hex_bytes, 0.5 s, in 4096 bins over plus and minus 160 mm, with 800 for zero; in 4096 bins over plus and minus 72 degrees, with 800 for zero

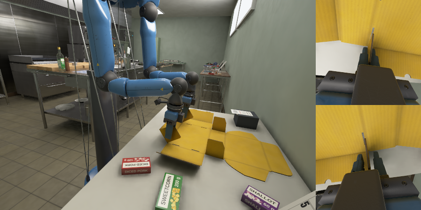R 71 348 619, -8 100 3, -41 0 -91, 26. L 178 346 853, -7 100 3, -41 0 -91, 6. Base. Camera 400, 2 32 95, 100 -5 0

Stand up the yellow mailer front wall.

6597E767C8068C47D5ACF800800800800800800FFF800800800
